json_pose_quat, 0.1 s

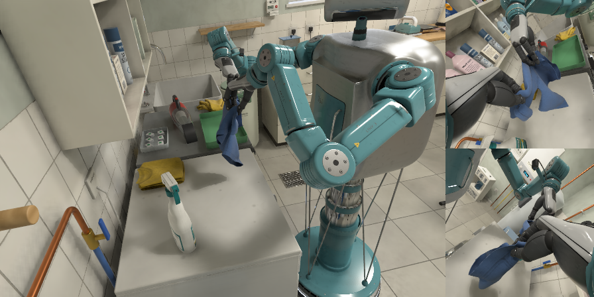R 439 -90 1196, 8 17 -98, -6 98 17, 0, tips 15 36 125, 21 50 125, 4 49 126. L 440 45 1204, 11 -14 -98, -63 75 -18, 0, tips 13 -49 123, 18 -63 126, 4 -65 125. Base. Camera 578 795 1555, -8 -84 -53, -98 16 -10
{"right": {"position": [0.439, -0.090, 1.196], "rotation": [0.045, -0.028, 0.995, 0.086], "gripper": 0.000, "thumb": [0.015, 0.036, 0.125], "index": [0.021, 0.050, 0.125], "middle": [0.004, 0.049, 0.126]}, "left": {"position": [0.440, 0.045, 1.204], "rotation": [0.028, -0.342, 0.936, -0.083], "gripper": 0.000, "thumb": [0.013, -0.049, 0.123], "index": [0.018, -0.063, 0.126], "middle": [0.004, -0.065, 0.125]}, "base": [0.000, 0.000, 0.000]}

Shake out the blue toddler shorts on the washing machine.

{"right": {"position": [0.441, -0.091, 1.198], "rotation": [0.041, -0.023, 0.995, 0.087], "thumb": [0.019, 0.071, 0.109], "index": [0.018, 0.027, 0.114], "middle": [0.005, 0.037, 0.119]}, "left": {"position": [0.440, 0.046, 1.203], "rotation": [0.028, -0.342, 0.936, -0.082], "thumb": [0.019, -0.077, 0.108], "index": [0.020, -0.038, 0.116], "middle": [0.005, -0.056, 0.121]}}
